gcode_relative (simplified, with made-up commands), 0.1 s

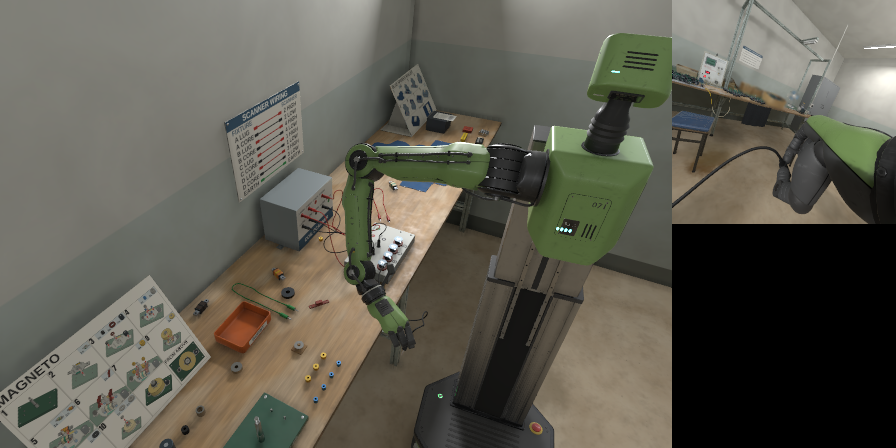R 282 -294 156, 13 46 -88, 69 60 41, 2, tips 18 34 106, 18 57 108, 7 46 62, -10 43 56. Base. Camera 970 -200 1059, -73 -30 -61, -37 93 -1

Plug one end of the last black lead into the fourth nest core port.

G91 G1 X-0.8 Y-5.7 Z7.3 A3.5 B-1.8 C0.4 S0.1
M100 (thumb) -0.5 1.2 -0.9
M100 (index) 0.1 -1.2 -0.9
